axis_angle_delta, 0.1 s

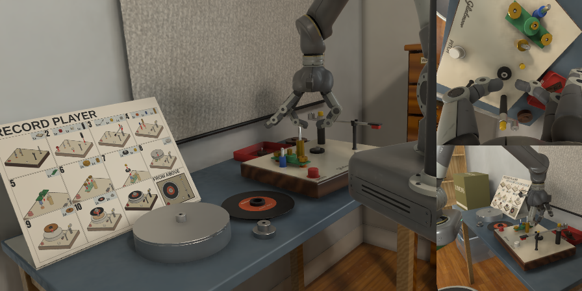R 559 3 130, 3 4 -100, 62 78 5, 21, tips 0 -24 158, 30 122 160, 0 21 161, -30 117 163. Base. Camera -485 604 390, 93 -28 -24, -31 -95 -9

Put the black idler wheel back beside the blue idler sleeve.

position: 0.8 -1.5 -2.5; rotation: -0.09 -0.30 -0.95 1.5; gripper: 2.2; thumb: 0.0 0.0 0.0; index: 0.0 0.4 -0.4; middle: 0.0 0.0 0.0; ring: 0.0 0.4 -0.3
base: 0.0 0.0 0.0
